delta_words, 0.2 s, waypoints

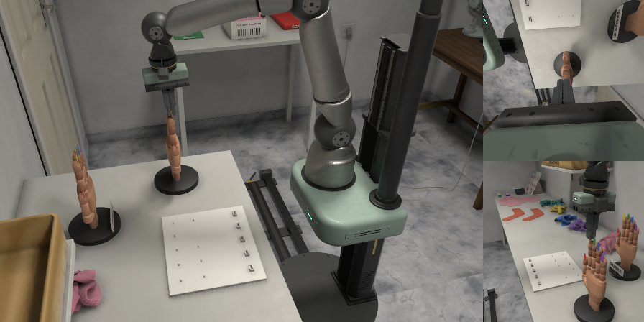R -190 575 1054, 5 100 1, -97 5 -24, 1. Camera 841, 0 58 82, 100 0 0

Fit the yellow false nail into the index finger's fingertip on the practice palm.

R down 7 tipaway 0 close 1
